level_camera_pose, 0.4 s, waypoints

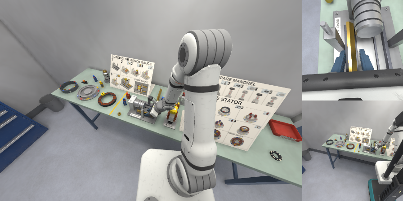R -27 638 427, -58 78 23, 36 -1 93, 32. Base. Head 4 49. Camera 684, 0 76 65, 100 0 0
R493660357442578523536499593032 B500500500 E500500

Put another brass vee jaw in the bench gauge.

R494659356442578523536499593042 E499500
